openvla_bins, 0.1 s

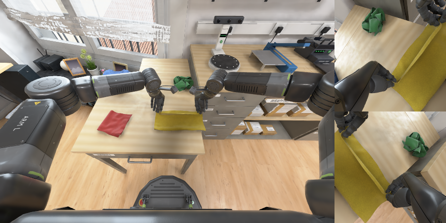R 187 2 647, 12 87 48, -26 -44 86, 0, tips 15 44 123, 21 56 126, 4 54 125, -12 49 122, -27 51 109. L -51 -5 651, -14 86 48, -28 43 -86, 0, tips 14 -47 124, 26 -52 126, 4 -49 127, -12 -47 121, -27 -49 110. Base. Head 0 49. Camera 1338, 0 -60 -80

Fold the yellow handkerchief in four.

128 128 127 128 128 128 0 128 128 128 128 128 128 128 128 128 128 128 128 128 128 128 128 128 128 128 128 128 0 128 128 128 128 128 128 128 128 128 128 128 128 128 128 128 128 128 128 128 128
